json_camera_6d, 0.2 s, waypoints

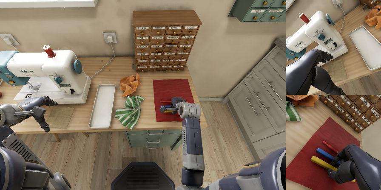R 176 91 743, 0 57 82, 2 -82 57, 2, tips 15 34 124, 16 58 125, 7 45 63, -10 43 56, -22 42 51. L -379 85 518, 0 57 82, 17 81 -56, 96, tips 15 12 123, 21 -106 124, 4 -106 125, -13 -107 122, -28 -104 102. Base. Head 0 55. Camera 903, 0 -57 -82
{"right": {"position": [0.176, 0.091, 0.743], "rotation": [-1.000, -0.014, 0.010, 0.017, -0.820, 0.572], "gripper": 0.002, "thumb": [0.015, 0.034, 0.124], "index": [0.016, 0.058, 0.125], "middle": [0.007, 0.045, 0.063], "ring": [-0.010, 0.043, 0.056], "little": [-0.022, 0.042, 0.051]}, "left": {"position": [-0.379, 0.085, 0.518], "rotation": [0.985, -0.141, 0.099, 0.172, 0.807, -0.565], "gripper": 0.096, "thumb": [0.015, 0.012, 0.123], "index": [0.021, -0.106, 0.124], "middle": [0.004, -0.106, 0.125], "ring": [-0.013, -0.107, 0.122], "little": [-0.028, -0.104, 0.102]}, "base": [0.000, 0.000, 0.000], "head": [0.001, 0.961]}

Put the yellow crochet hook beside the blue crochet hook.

{"right": {"position": [0.176, 0.092, 0.741], "rotation": [-1.000, -0.010, 0.006, 0.011, -0.823, 0.569], "gripper": 0.000, "thumb": [0.016, 0.043, 0.121], "index": [0.017, 0.048, 0.122], "middle": [0.007, 0.045, 0.063], "ring": [-0.011, 0.043, 0.056], "little": [-0.021, 0.041, 0.051]}, "left": {"position": [-0.379, 0.085, 0.518], "rotation": [0.985, -0.135, 0.106, 0.171, 0.810, -0.560], "gripper": 0.096, "thumb": [0.015, 0.012, 0.123], "index": [0.021, -0.106, 0.124], "middle": [0.004, -0.106, 0.125], "ring": [-0.013, -0.107, 0.122], "little": [-0.028, -0.104, 0.102]}, "base": [0.000, 0.000, 0.000], "head": [0.001, 0.961]}
